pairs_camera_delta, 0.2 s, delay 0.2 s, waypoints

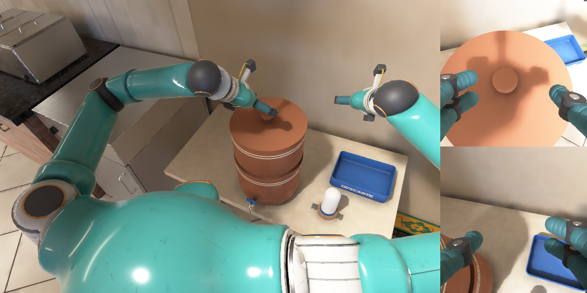R 375 -120 727, 19 -14 97, 98 13 -17, 60, tips 0 -39 146, 12 38 147, -12 38 147. L 112 -115 723, 62 11 78, 63 52 -57, 69, tips 0 44 145, 12 -42 147, -12 -42 147. Base. Camera 932, -14 -65 -75

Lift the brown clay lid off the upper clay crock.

R: position x=+0 y=+0 z=+0 rotation rx=+0.0 ry=-0.3 rz=-0.3 thumb thumb_x=+0 thumb_y=+0 thumb_z=+0 index index_x=+0 index_y=+0 index_z=+0 middle middle_x=+0 middle_y=+0 middle_z=+0 | L: position x=+16 y=+10 z=+42 rotation rx=+0.1 ry=+0.3 rz=+0.3 grip=-16 thumb thumb_x=+0 thumb_y=-8 thumb_z=+0 index index_x=+0 index_y=+8 index_z=+0 middle middle_x=+0 middle_y=+8 middle_z=+0 | base forward=-1 left=+0 turn_left=+0.0
